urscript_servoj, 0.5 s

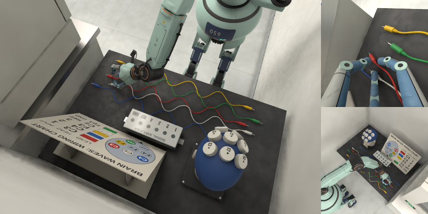R joints 18 57 88 -77 48 -37, 485 -366 34, -6 -77 -64, 7 64 -77, 29, tips 0 -18 146, 15 9 146, -28 16 149. Torso joints 287. Base. Camera 897 37 839, -39 -17 -91, -39 92 -1
servoj([0.3117, 1.0022, 1.5280, -1.3520, 0.8360, -0.6419])
rq_move(204)
set_thumb([0.000, -0.018, 0.146])
set_index([0.015, 0.009, 0.146])
set_middle([-0.028, 0.016, 0.149])
set_torso([0.287])
set_base([0.000, 0.000, 0.0000])

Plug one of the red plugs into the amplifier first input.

servoj([0.2706, 0.9492, 1.5836, -1.3037, 0.8653, -0.6371])
rq_move(219)
set_index([0.016, 0.008, 0.147])
set_middle([-0.015, 0.010, 0.147])
